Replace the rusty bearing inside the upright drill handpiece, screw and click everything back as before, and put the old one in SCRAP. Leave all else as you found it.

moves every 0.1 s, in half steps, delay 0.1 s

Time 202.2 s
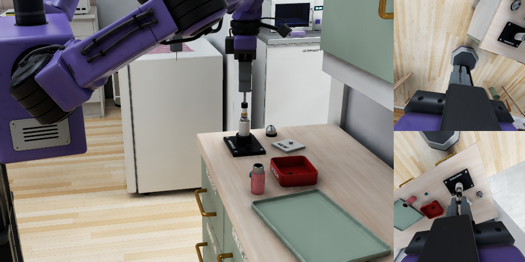C521 R527582523501600500500500600011e499523444 L485567570500600500529500404006e417509617

R499518498500448503500
R499518498500542503500
R499520498500612503500
R499518498498640501500e480460510
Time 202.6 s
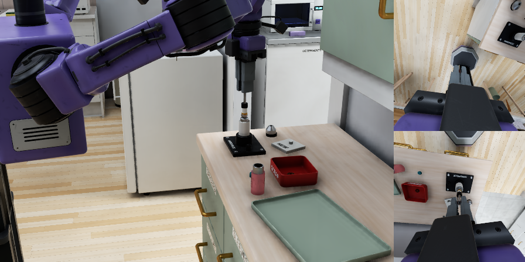C521 R527582523501600500460500592011e501527443 L485567570500600500529500404006e417509617

R499518498498648501500
R499518498500650503500
R499518498500650503500e473454520
R499518498500650503500e471456524
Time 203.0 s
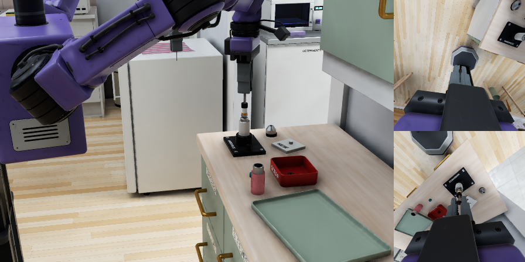C521 R527583523501600500542499591011e496519445 L485567570500600500529500404006e417509617

R499518498498650501500e469456528
R500518500498644501500e466460531
R500518500498602501500
hold
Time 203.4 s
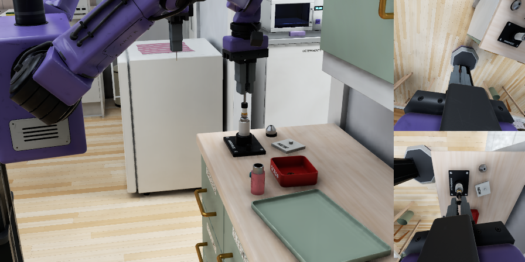C521 R527583523501600500597499525011e490511449 L485567570500600500529500404006e417508617

R499516498500518503500
R499516498500506503500
hold
hold
